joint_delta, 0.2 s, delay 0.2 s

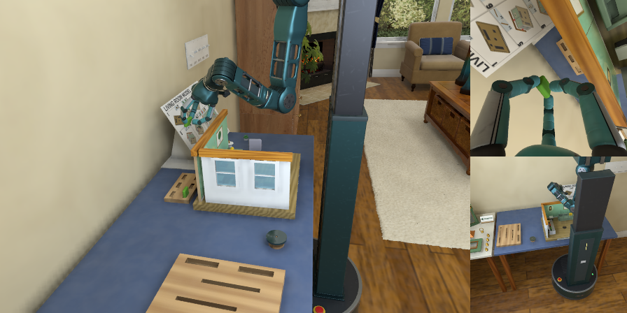R joints -49 1 126 -67 -111 -89, 400 133 251, 52 -3 -85, -32 92 -23, 25, tips 0 -26 152, 9 5 147, -23 13 153. Torso joints 788. Base. Camera -2 1139 631, 22 -87 -44, -97 -22 -5

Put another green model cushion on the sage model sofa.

R320340667436498411485t500511496i500500500m515492494 B500500500
